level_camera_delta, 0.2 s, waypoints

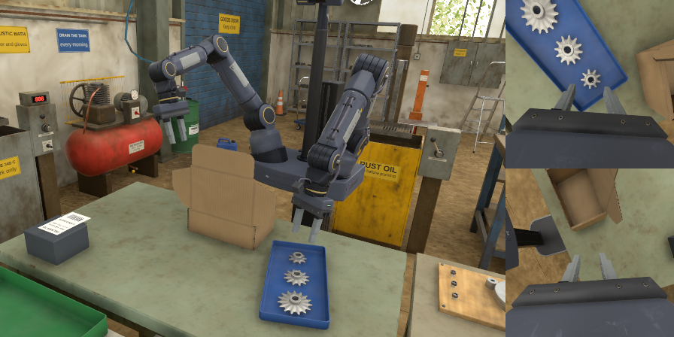R -232 342 1195, 25 96 -16, -68 6 -73, 36. L 176 522 920, -15 98 -12, -63 0 78, 54. Base. Camera 612, 2 34 94, 100 -6 0

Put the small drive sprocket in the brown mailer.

R476526468495481499500 L500501501500500500500 B500500500
